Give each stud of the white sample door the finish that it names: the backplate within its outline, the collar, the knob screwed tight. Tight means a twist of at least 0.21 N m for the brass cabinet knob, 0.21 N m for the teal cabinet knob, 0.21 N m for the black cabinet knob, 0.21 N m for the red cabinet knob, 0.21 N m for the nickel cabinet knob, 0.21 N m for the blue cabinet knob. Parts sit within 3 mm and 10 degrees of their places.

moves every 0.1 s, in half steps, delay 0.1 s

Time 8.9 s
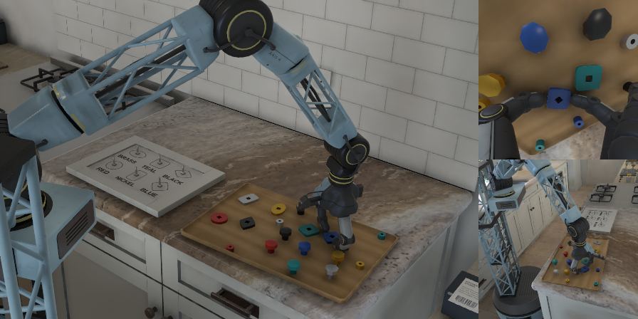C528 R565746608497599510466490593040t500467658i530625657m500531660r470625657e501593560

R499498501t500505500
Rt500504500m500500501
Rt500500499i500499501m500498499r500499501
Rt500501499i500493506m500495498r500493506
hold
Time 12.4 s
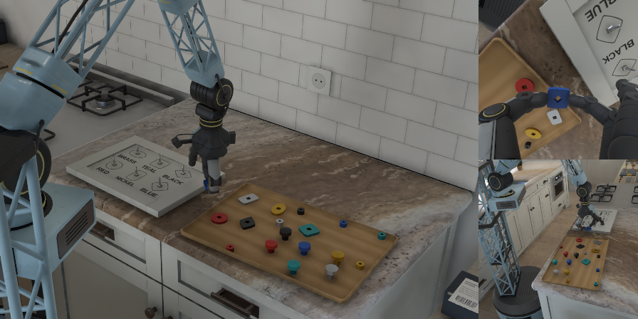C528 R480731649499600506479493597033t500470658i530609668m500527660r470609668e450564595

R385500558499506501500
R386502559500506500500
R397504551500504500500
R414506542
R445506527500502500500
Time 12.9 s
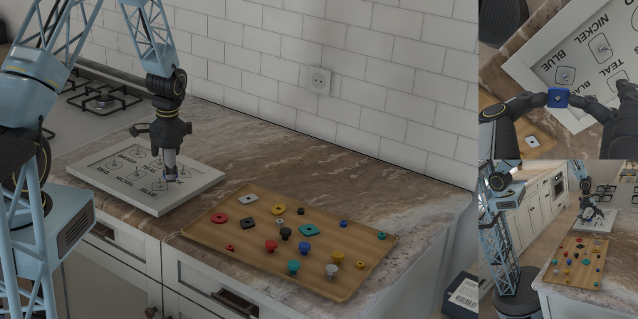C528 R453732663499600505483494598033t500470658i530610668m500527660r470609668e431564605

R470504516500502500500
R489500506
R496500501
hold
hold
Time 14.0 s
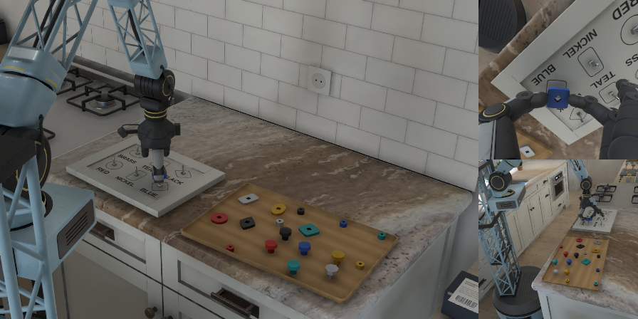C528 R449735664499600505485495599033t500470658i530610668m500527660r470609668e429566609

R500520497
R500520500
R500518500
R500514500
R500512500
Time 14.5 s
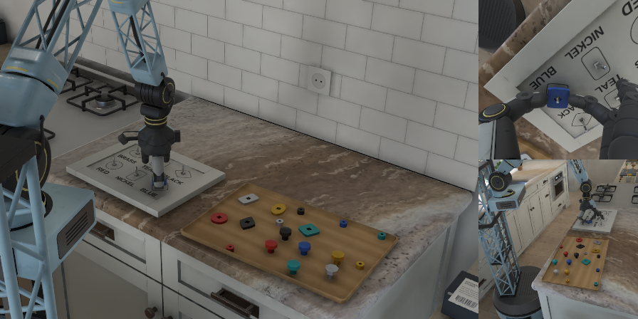C528 R449740664499600505485495599033t500470658i530610668m500527660r470609668e430569611

R500510500
R500508500
R500506497
R500504500
R500502500
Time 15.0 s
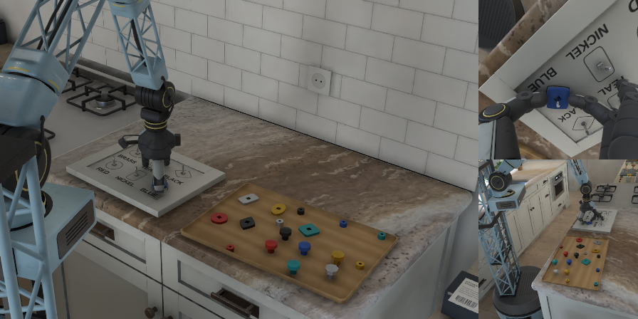C528 R449743664499600505485495599033t500470658i530610668m500527660r470609668e431571612

hold
hold
R500498500t500501499m500498499
Rt500499500m500499500
R500496500m500501500
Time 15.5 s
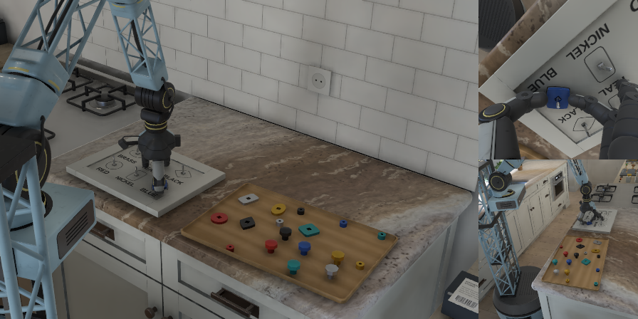C528 R449743664499600505485495599033t500470658i530610668m500527660r470609668e431571612

Rt500499500
Rt500498500i500503498m500503500r500503498
Rt500497500i500509494m500504500r500509494
Ri500511492r500510493
Ri500511492r500510493
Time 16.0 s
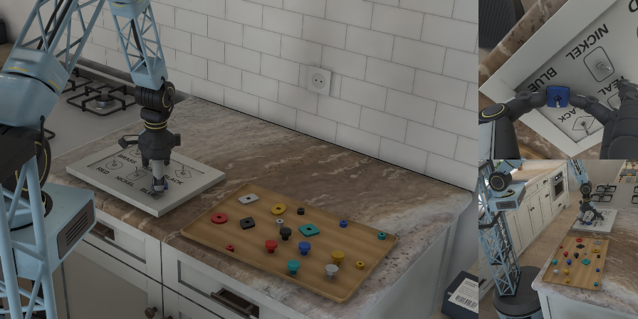C528 R449742664499600505485494599038t500468658i530615665m500530660r470614665e431571612

R500492500i500507494r500508494
R500480500i500504496
R500460500i500501499
R501450499i500503497r500501499
R510454498i500503497
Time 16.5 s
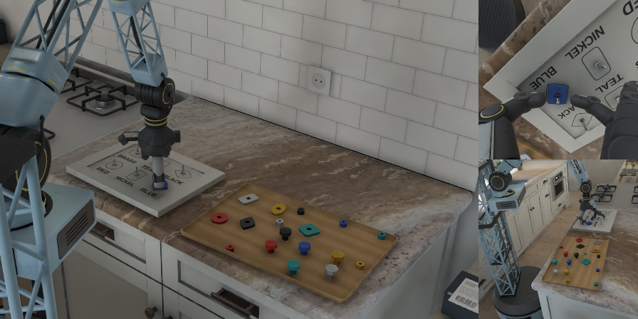C528 R449737664499600506485494599041t500467658i530620661m500531661r470624657e429566608

R524472495500496500500i500505496
R554488491500490500500
R582498485501482501500i500505496r500502498
R607500479501478501500i500504496
R621502476503474503500i500502498e590516465
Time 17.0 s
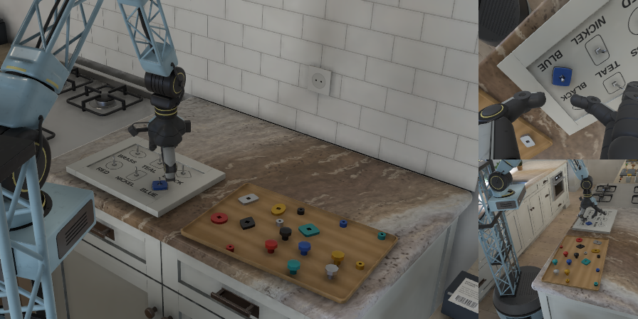C528 R461732662498600506476494597041t500467658i530623658m500531661r470623659e441565602

R628500475504474501500e593518459
R631500474504472501500e598522454
R634500474503472500500e598528451
R630502476501474501500e593532451
R616504479503476503500e580534458
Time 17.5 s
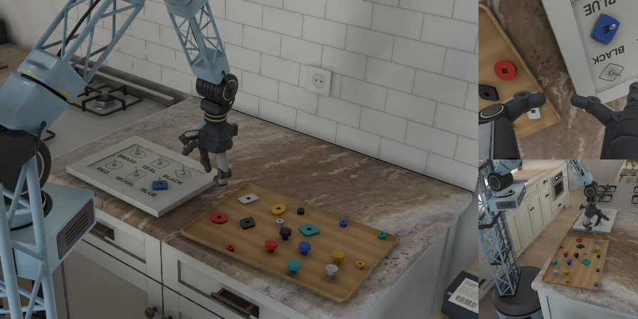C528 R494732656496600508453491588041t500467658i530625657m500531661r470623659e465571591

R596508482504480501500e566532467
R565518488503488500500e546530481
R534522494501494499500
R513520498
R503512500
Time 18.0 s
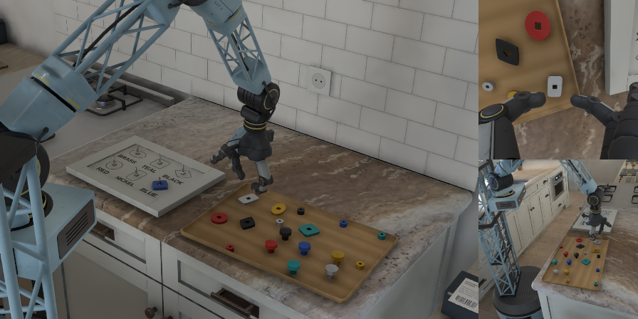C528 R513736653493599509442489581041t500467658i530625657m500531661r470623659e476578586

hold
hold
hold
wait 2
R500504500t500504500m500496500r500502498
R500510500t500502500i500499501m500497499r500501499
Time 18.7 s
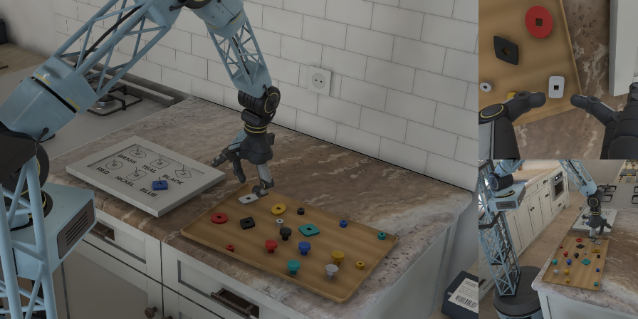C528 R513737653494599509442489581041t500467658i530625657m500531661r470623659e476579587

R500522497t500503499i500494505m500496498r500498501
R500532497t500502500i500499500m500498500r500503498
R499538499500502500500t500501499i500499501m500498499r500503498
R500536500t500500501i500504497m500500501r500506495
R500526500t500500499i500502498m500499500r500503497
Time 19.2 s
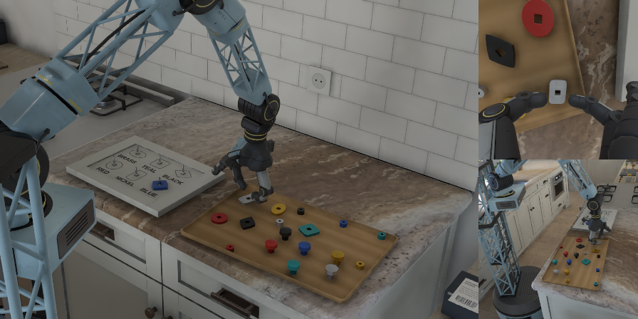C528 R513744652494599509443489581034t500470658i530623658m500527659r470622659e478584589

R500516500t500501500i500496503m500497500r500498501
R499506501i500500499m500500501r500501499
R497504500i500502499m500501500
hold
Rm500501500
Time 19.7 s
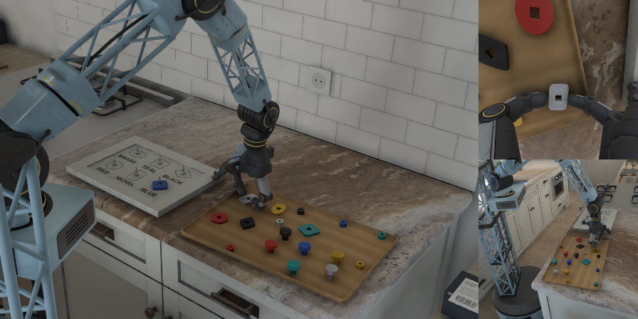C528 R513747652494599509443490581033t500471657i530624657m500527660r470625657e479585590

R500502500t500500501
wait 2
R500498500t500503501m500497500
Rt500504501m500495500
R500498500t500505500
R500498500t500504500m500495500
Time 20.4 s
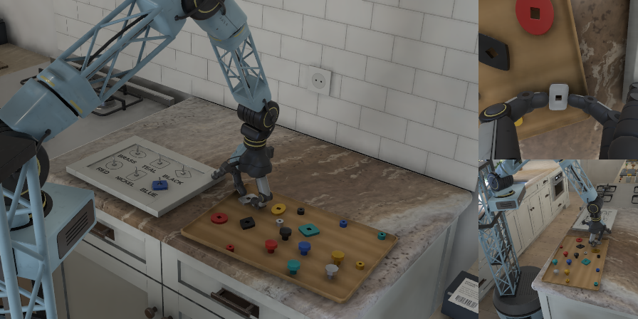C528 R513746652494599509443490581028t500473658i530625657m500525660r470625657e479585589

Rt500500499i500499501m500498499r500499501
Rt500501498i500495504m500495497r500494505
Ri500493506r500493506
Rt500503499i500493506m500495498r500493506
R500492500i500492506r500492506
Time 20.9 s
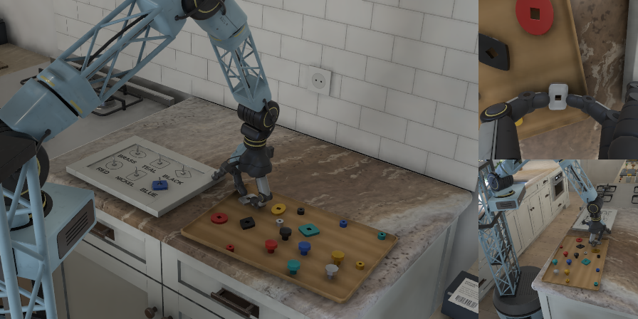C528 R513746652494599509443489581026t500473657i530620661m500523660r470620661e479585589

R500484500i500492506r500492506
R500474500i500492506m500495498r500492506
R500466500i500492505r500492505
R500462500
R500464500
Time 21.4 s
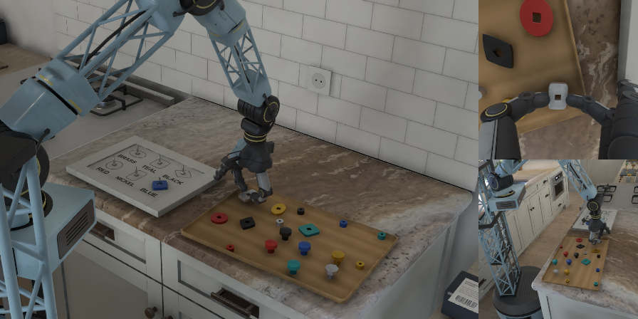C528 R513741652494599509443489581026t500474658i530608670m500523660r470608670e477581587

R500474500i500496502r500495503
R500486500i500495503r500494503
R500494500
hold
hold
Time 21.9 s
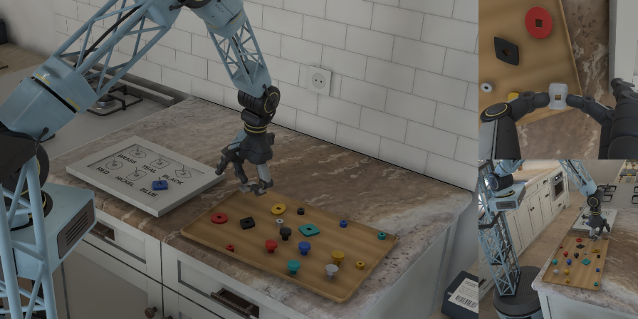C528 R513736653494599509443489581026t500474658i530602673m500523660r470601673e476578586

hold
R493496501
R480490506500498500500m500496499r500501499
R455482515499494499500i500502499r500503499
R430478523497492500500i500503498r500504498
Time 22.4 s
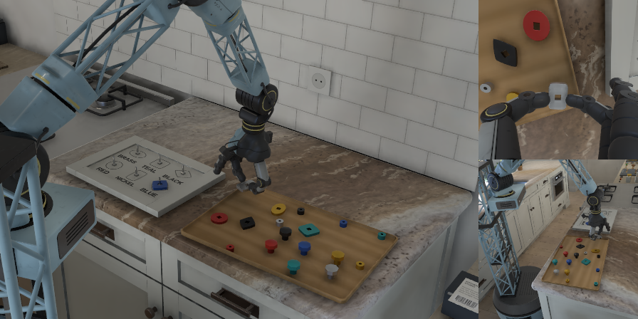C528 R509734654494599508442490580026t500474658i530601673m500523660r470601673e473576587

R403480534497492500500t500502499i500504497r500505498
R389486537499490499500i500504497r500504498
R383492539499488499500i500504497r500504498
R380496540499488499500i500504498r500503498
R380498540497488500500
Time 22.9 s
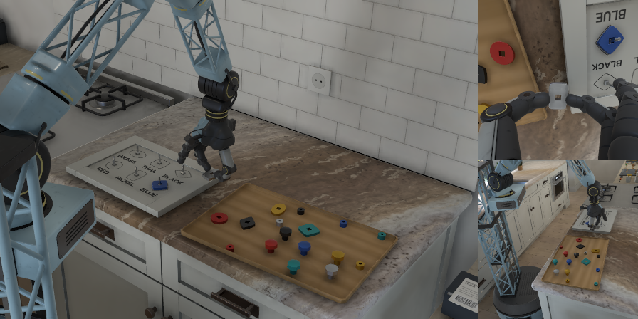C528 R481731663494600506434492575026t500474658i530607670m500523660r470607670e459570595

R382500538497488500500i500502499m500497498r500502498
R382500538499488499500i500501499
R383498540499490499500
R380500540499490499500r500501499
R384502538499488499500e425500539
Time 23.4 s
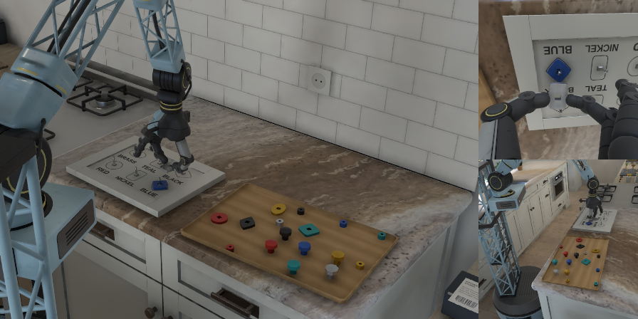C528 R451731672495600504427494568026t500474658i530609668m500523660r470609668e441568605

R396506535500490500500
R413508529500492500500
R444508518500494500500
R469506509
R489502503
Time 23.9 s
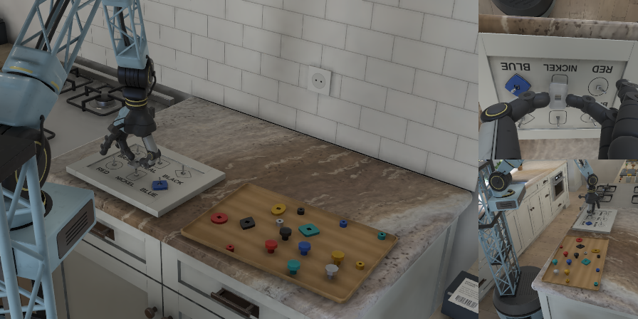C528 R432733679496600503423495563026t500474658i530609668m500523660r470609668e429569612

hold
hold
hold
R500500500
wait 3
R500502500
R501506501
R501512501
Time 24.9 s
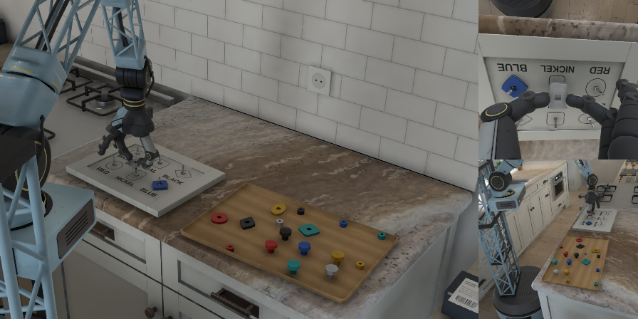C528 R431734679495600503423494563026t500474658i530609668m500523660r470609668e429570612

R501516501500498500500
R500520500
R500520500
R500520500
R500518500
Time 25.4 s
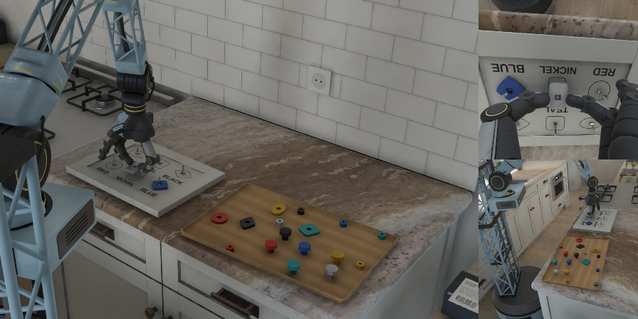C528 R431739679495600503422494563026t500474658i530609668m500523660r470609668e430573615

R501514499
R500510500
R500508500
R500508500
R500506500
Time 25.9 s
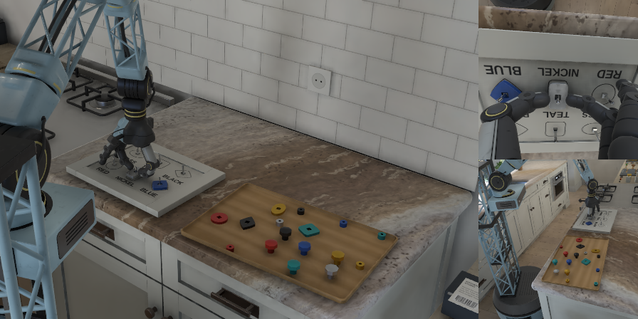C528 R431742679495600503422494563026t500474658i530609668m500523660r470609668e430575616

R500504500
hold
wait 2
Rt500501499m500498499
R500498500t500499500m500499500
Rm500501500
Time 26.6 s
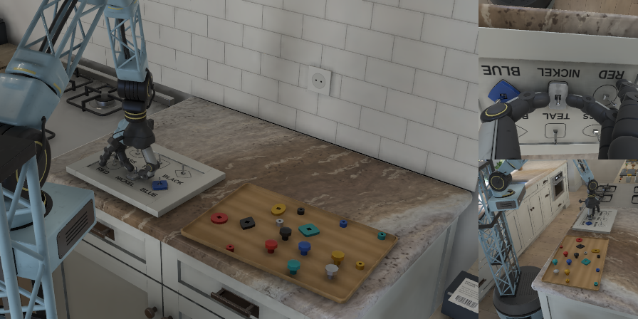C528 R431743679495600503422494563026t500474658i530609668m500523660r470609668e430576617

Rt500499500
Rt500498500i500501499m500502500r500501499
Rt500497500i500508495m500504500r500508495
Ri500510493r500510493
Ri500511492r500510493
R500496500i500508494r500508494
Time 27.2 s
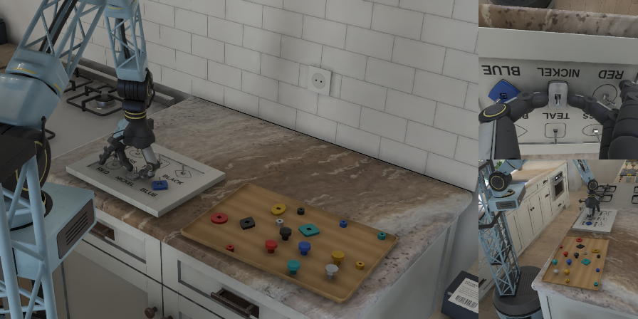C528 R431743679495600503422494563032t500471658i530617663m500527660r470617663e430576616

R500488500t500498500i500506495m500502500r500506495
R500474500
R501456499
R503448497i500503497r500501499
R508458494499498499500
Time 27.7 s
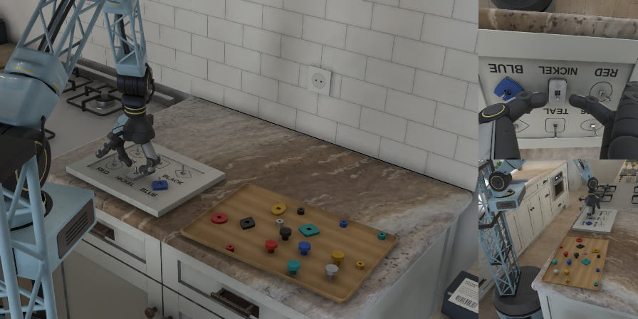C528 R431736679496600504422494563036t500469658i530621660m500529660r470624657e430570612

R521476484499492499500
R545490468500484500500
R570496451500476503500
R590498440500470503500i500504496
R598502431499466501500
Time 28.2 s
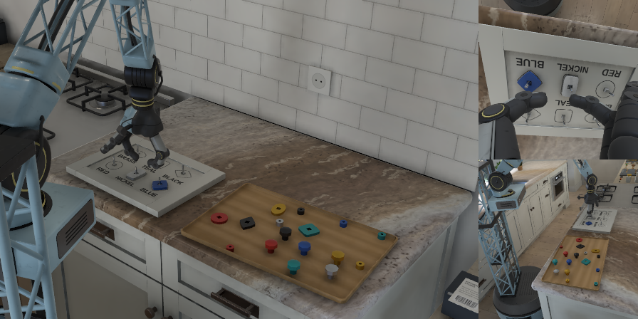C528 R442731672495600503415494552036t500469658i530622660m500529660r470624657e441567604

R601500428500464500500
R601500428501464501500
R604500428501464501500
R604500428499466501500e571502438
R601500428499466501500e566504438
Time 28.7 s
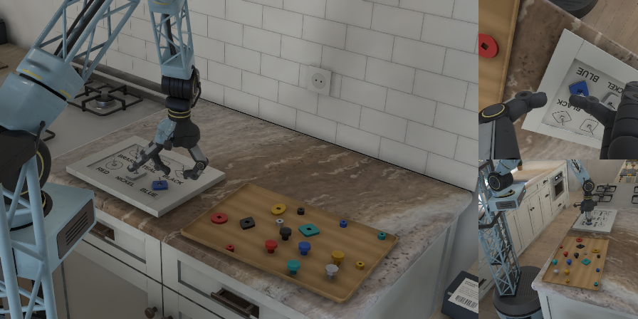C528 R468732654494600502403494522036t500469658i530622660m500529660r470624657e461567589

R601500428499464501500
R601500428500464500500
R602500427500464500500
R600500430500466500500
R597502432500468500500
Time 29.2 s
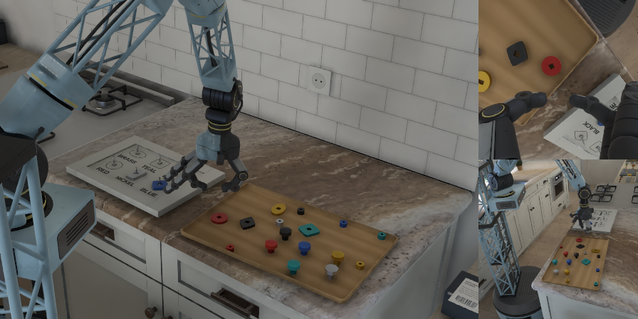C528 R494732635493600499401493490036t500469658i530622660m500529660r470624657e478569571

R586506441500470500500
R567512451500476500500
R542520471500486500500
R521526484500494500500
R507522496
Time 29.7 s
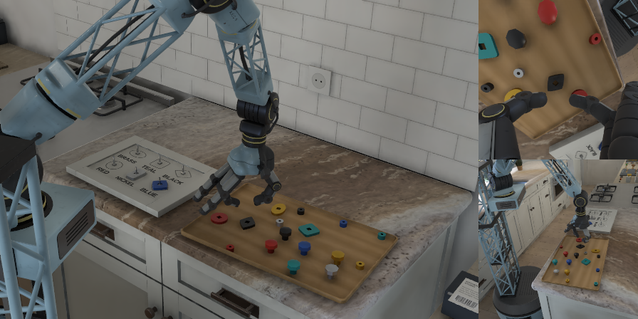C528 R512735623493600498405492470036t500469658i530622660m500529660r470624657e488575561

R501512499
R500504500499500499500
hold
hold
hold
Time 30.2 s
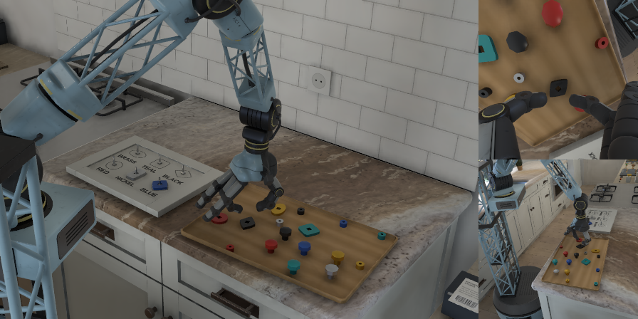C528 R513737623493600497405493469036t500469658i530622660m500529660r470624657e488575562

hold
R497504500
R496510501
R496522501
R499532501
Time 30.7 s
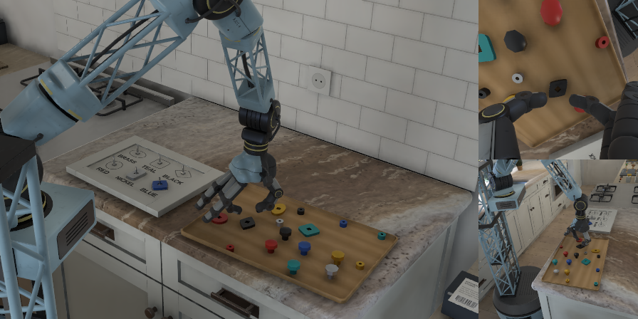C528 R512739623493600497405493469036t500469658i530622660m500529660r470624657e489577563

R500538500
R500534500
R499526499
R500514500
R500506500
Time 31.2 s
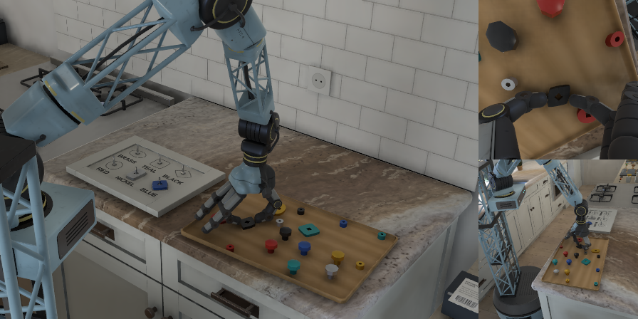C528 R512747623493600497405493469036t500469658i530622660m500529660r470624657e491582566

R500504500
hold
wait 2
R499498499t500503501i500503497m500496500
R499496499t500505501m500495500
Rt500505500m500495500
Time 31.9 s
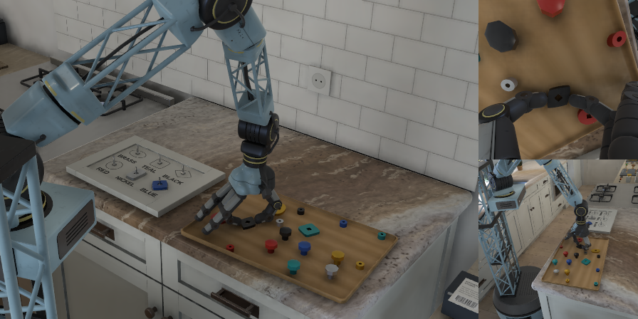C528 R512747623493600497405493469033t500471658i530621660m500527660r470624657e491582566

Rt500500499m500499499
Rt500501498i500502498m500496498r500498502
Ri500498502m500495497r500493506
Rt500502499i500495504m500495498
R500498500t500503499i500494505r500492506
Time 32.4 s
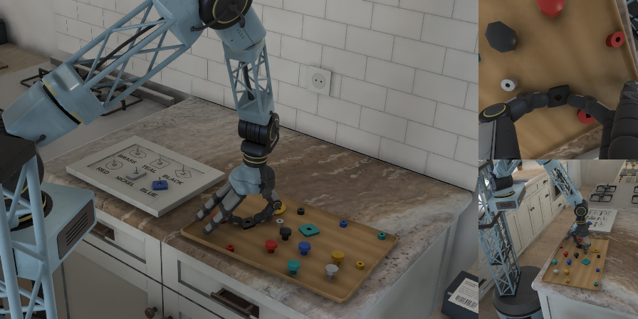C528 R512746623493600497405493469031t500471657i530618663m500525660r470619661e491582566

R500492500i500494504r500492506
R500484500i500495504r500492506
R500474500r500492505
R500466500i500495503r500492505
R500462500i500499501r500493504
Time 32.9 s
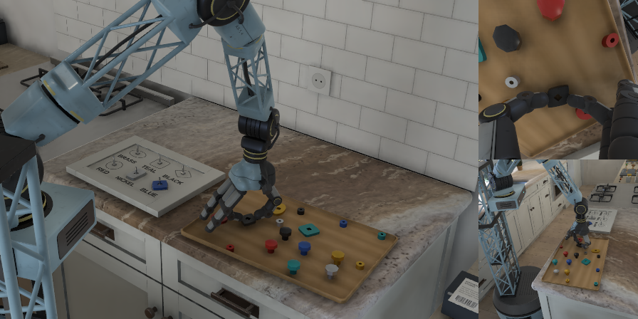C528 R512742623493600498405493469030t500471658i530611668m500525659r470608669e490578564

R500464500r500492504
R500474500
R499486501
R499494501
hold
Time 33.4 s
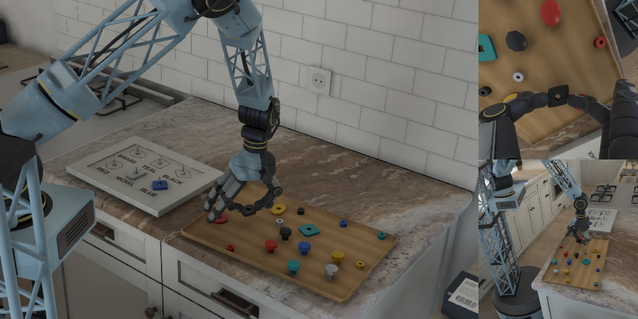C528 R512736623493600497405493469030t500471658i530610669m500525659r470600673e488575562

hold
hold
R497496506500504500500
R489490514500512500500m500496499r500501500
R475482534500530500500i500503498m500497499r500503499
R460476553500546500500r500504498
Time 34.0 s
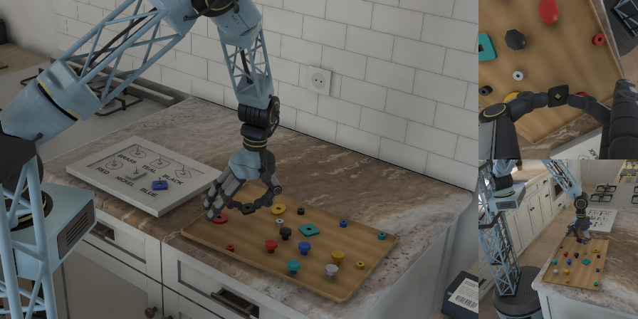C528 R511735625493600498403493475030t500471658i530610669m500525660r470601673e486573564

R446478570500564500500t500502499i500504497m500497499r500504498
R436486580500574500500r500504498
R432492587500578500500i500503498r500504498
R432496587500578500500r500503498
R430500586500580500500
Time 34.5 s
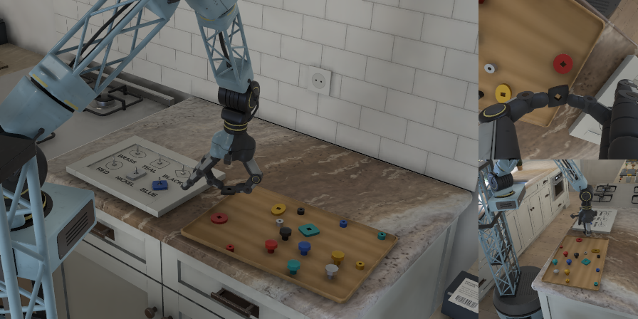C528 R496731644493600503406492535030t500471658i530613667m500525660r470607670e471570581

R432500584500580500500i500502498r500502498
R433500586500578500500r500502499
R434498584501576499500r500502499
R437500581501574499500i500498502
R437502578501572499500i500496503e409508570
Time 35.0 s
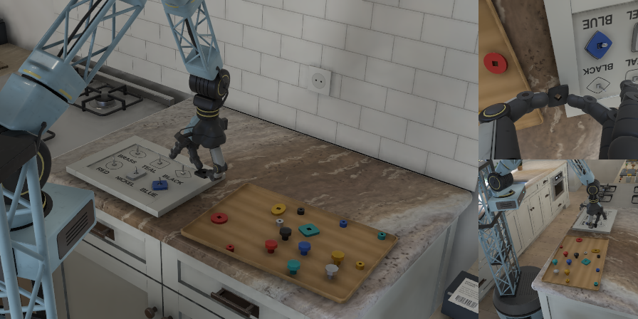C528 R478731666496600507451492587030t500471658i530615665m500525660r470610668e451570600

R443506573500568500500e410514566
R447510566501560499500i500500499e420518559
R461510549501544499500i500501499
R476506527501526499500i500499500
R492502511500512500500
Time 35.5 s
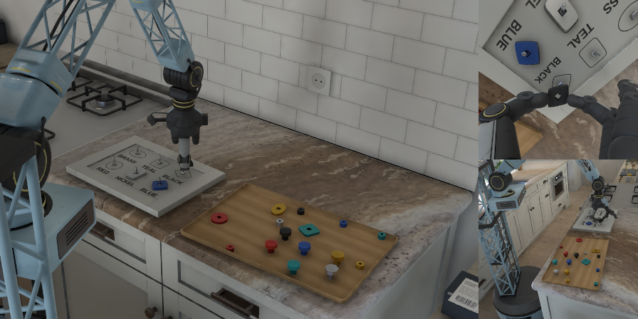C528 R465733682500600508500492600030t500471658i530613666m500525660r470610668e434574613

hold
R500500500
hold
hold
hold
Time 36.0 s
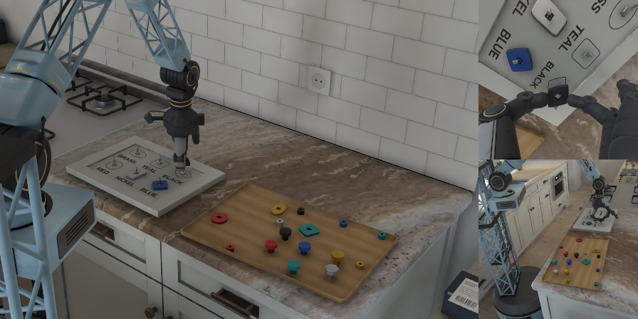C528 R465733683500600508503492600030t500471658i530610668m500525660r470610668e433574614

R500502500501502499500
R500506500
R500512500500502497500
R500516500500502497500
R500520500
R500520500
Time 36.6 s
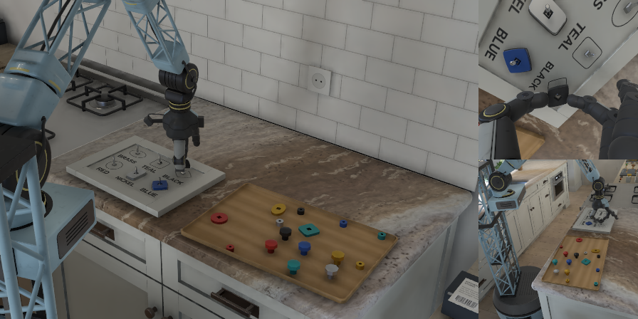C528 R465736683502600509505491600030t500471658i530610668m500525660r470610668e432576616

R500520500
R500518500
R499514499
R500510500
R500510500
